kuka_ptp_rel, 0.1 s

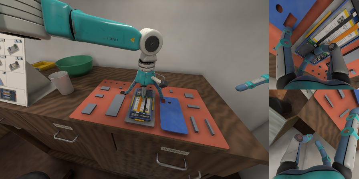R joints 50 66 -50 117 79 -92 57, 399 -298 147, 1 0 -100, 100 2 1, 12, tips 0 -13 123, 96 0 108, 0 12 123, -96 0 109. L joints 70 19 -78 73 -107 78 -111, 470 45 31, 1 0 -100, -100 -2 -1, 7, tips 0 9 109, 75 0 122, 0 -11 109, -80 0 120. Torso joints 609. Base. Camera 159 20 293, 78 18 -60, 22 -98 0

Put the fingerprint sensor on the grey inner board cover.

R: PTP_REL {A1 -0.01, A2 0.06, A3 0.02, A4 0.20, A5 0.00, A6 -0.02, A7 0.14}
R: GRIP(12.0)
L: PTP_REL {A1 0.31, A2 0.41, A3 0.18, A4 0.81, A5 0.20, A6 0.39, A7 0.38}
L: GRIP(0.0)
L: SET_thumb({thumb_x 0.0, thumb_y 3.7, thumb_z 1.6})
L: SET_middle({middle_x 0.0, middle_y -4.5, middle_z 2.2})
L: SET_ring({ring_x 1.7, ring_y 0.0, ring_z 2.3})
